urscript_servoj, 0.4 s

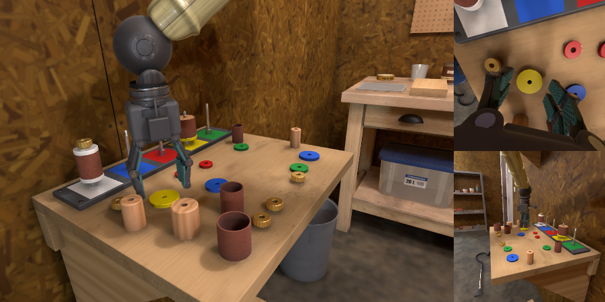R joints 127 22 25 87 -43 -53 83, 846 -233 921, 1 0 -100, -82 -58 0, 69. Torso joints 603. Base. Camera 631 208 1165, 19 -91 -37, -98 -19 -4
servoj([2.2191, 0.3758, 0.4382, 1.5233, -0.7495, -0.9230, 1.4533])
rq_move(98)
set_torso([0.603])
set_base([0.000, 0.000, 0.0000])

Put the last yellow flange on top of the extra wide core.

servoj([2.1983, 0.3701, 0.4283, 1.5233, -0.7517, -0.8954, 1.4528])
set_base([0.000, 0.000, -0.0003])
